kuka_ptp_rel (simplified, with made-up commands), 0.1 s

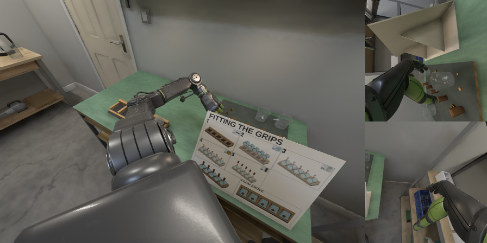R joints 123 40 -80 88 -93 97 -132, 506 -189 505, 0 0 -100, 100 0 0, 96, tips 15 -12 123, 21 106 124, 4 106 125, -13 107 122, -28 104 102. L joints 4 65 5 75 119 -83 -136, 434 466 125, 63 -21 -74, 26 97 -5, 80, tips 15 1 124, 24 -94 125, 6 -94 126, -10 -40 66, -22 -39 60. Torso joints 445. Base. Head 66 46. Camera 55 75 615, 28 63 -72, 91 -41 0

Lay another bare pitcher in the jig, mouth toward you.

L: PTP_REL {A1 5.70, A2 -1.41, A3 -3.70, A4 -3.51, A5 -1.57, A6 -4.39, A7 -3.19}
L: GRIP(80.1)
